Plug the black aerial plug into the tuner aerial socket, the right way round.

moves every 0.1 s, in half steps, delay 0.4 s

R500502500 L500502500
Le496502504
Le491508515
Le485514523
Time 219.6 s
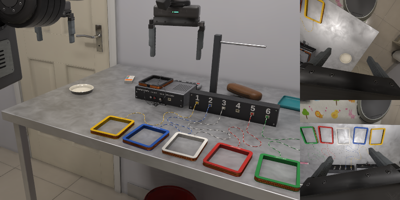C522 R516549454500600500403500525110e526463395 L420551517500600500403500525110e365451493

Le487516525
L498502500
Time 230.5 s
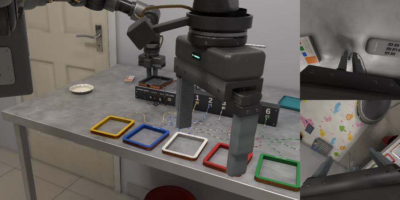C522 R517549340499600500463500593110e473467293 L504610582503600506587500450016e445513564

hold
hold
hold
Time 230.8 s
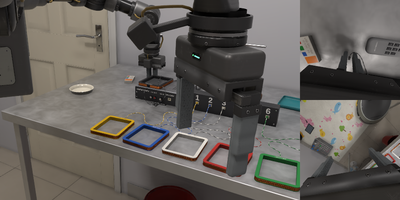C522 R517549340499600500463500593110e473467293 L503610582504600506587500450016e445513564

L494502492
hold
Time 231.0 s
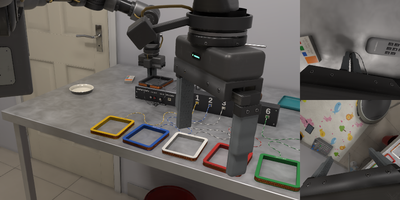C522 R517549340499600500463500593110e473467293 L503610582504600506587500450006e445513564

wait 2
L496486494
L496470494
L496448494
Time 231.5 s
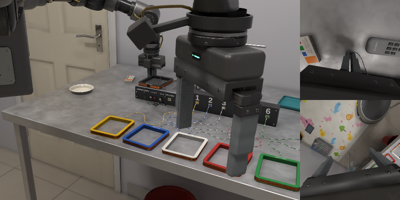C522 R517549340499600500463500593110e473467293 L503610581504600506587500450006e445513564

L494436492
L494430492
L496438492
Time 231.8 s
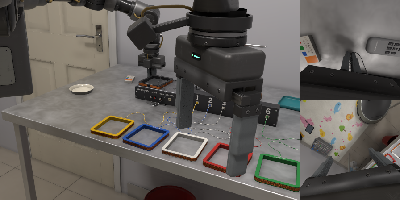C522 R517549340499600500463500593110e473467293 L504609581504600506587500450006e444512564

L496462492
R499500490
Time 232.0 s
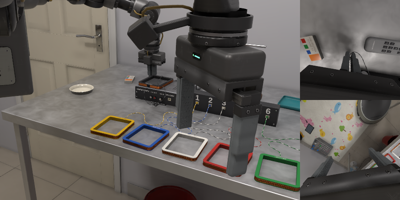C522 R517549340499600500463500593110e473467293 L504603582504600506587500450006e443508565

L496500494
hold
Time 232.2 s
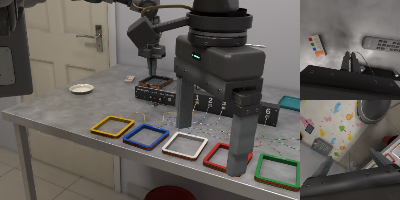C522 R517549340499600500463500593110e473467293 L503596581504600506587500450006e442504566

hold
L489482481500518500500
